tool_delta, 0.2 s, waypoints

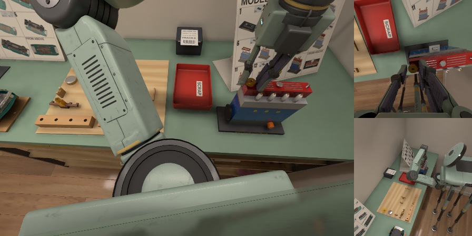R 184 247 245, 0 100 0, 98 0 -21, 28. Base. Head -8 61. Camera 449, 0 88 48, 100 0 0

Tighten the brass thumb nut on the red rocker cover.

R500500500500500472484 B500500500 E499498
